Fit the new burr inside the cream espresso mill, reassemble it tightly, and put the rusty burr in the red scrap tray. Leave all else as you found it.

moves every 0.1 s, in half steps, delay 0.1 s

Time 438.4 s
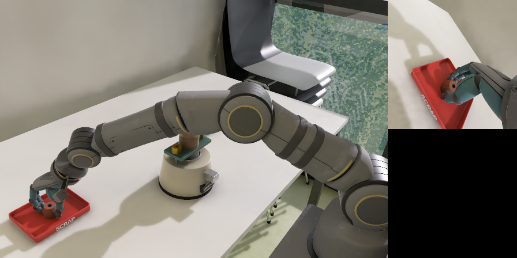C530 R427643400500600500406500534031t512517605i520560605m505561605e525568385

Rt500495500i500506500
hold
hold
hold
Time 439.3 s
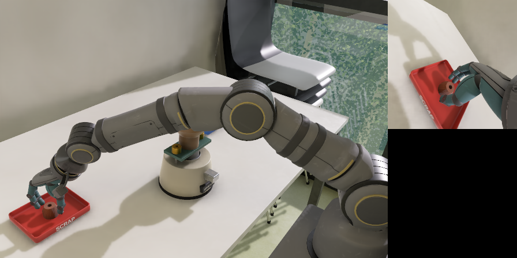C530 R427638400500600500406500534042t512512605i520567605m505567605e527565385

R510400501
R524384498
R547378491
R569386489t500498500i500502500m500502500
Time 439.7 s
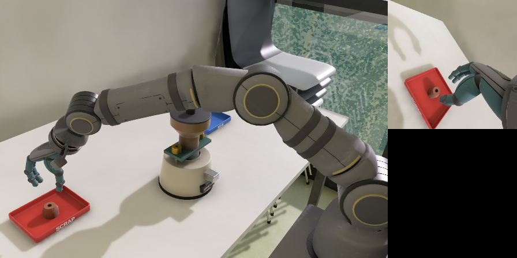C530 R430619399500600500406500534042t512512605i520567605m505567605e533556386

R595410485t500492500i500508500m500508500
R610434482t500487500i500513500m500513500
R599462483t501488500i500512500m500512500
R575482487
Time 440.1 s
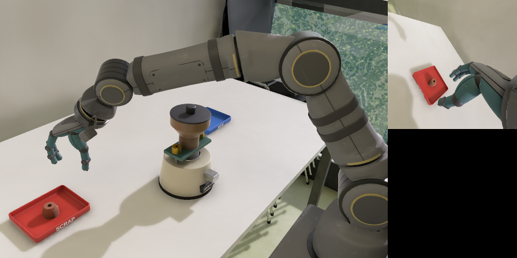C530 R446606396499600500406499534059t512503605i520576605m505576606e545544384

R547496493
R524500498t500499500
R512500501
hold
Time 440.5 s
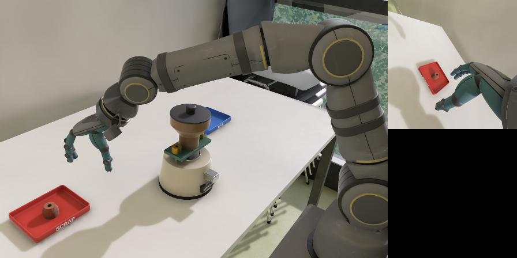C530 R454605395500600500406500534069t513498605i520580605m505581605e555538381

hold
hold
hold
hold
